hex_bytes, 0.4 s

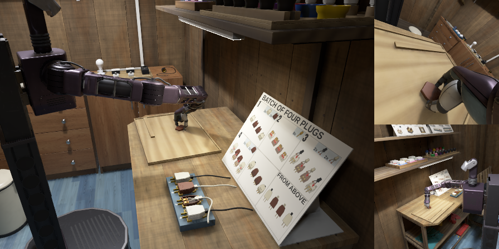R -39 566 1188, 0 100 0, -75 0 67, 20, tips 13 17 105, 12 61 105, 6 37 60, -8 33 54, -18 33 49. Base. Camera 587, -1 42 91, 100 2 0

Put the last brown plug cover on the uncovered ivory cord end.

80B804708800800800F038008008008008008008018017E18017FF7EE7FA8017DE800800800
